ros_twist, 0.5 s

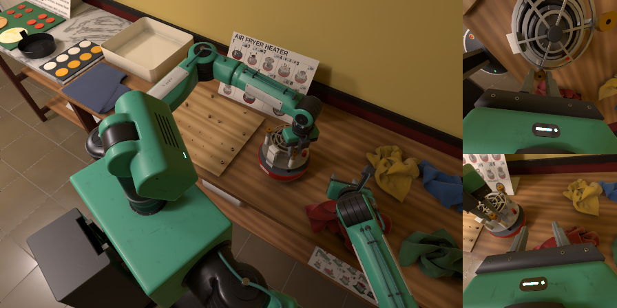R 568 -216 1101, 69 42 -59, 52 -85 0, 52. L 574 -22 1047, 1 1 -100, 89 -46 1, 24. Base. Camera -10 -323 1887, 40 43 -81, 74 -67 1

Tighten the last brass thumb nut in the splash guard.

right_twist: {linear: {x: 0.000, y: 0.000, z: 0.000}, angular: {x: 0.00, y: 0.00, z: 0.00}}
right_gripper: {position: 0.052}
left_twist: {linear: {x: 0.000, y: -0.001, z: -0.002}, angular: {x: 0.00, y: 0.00, z: -2.07}}
left_gripper: {position: 0.000}
cmd_vel: {linear: {x: 0.000, y: 0.000}, angular: {z: 0.000}}
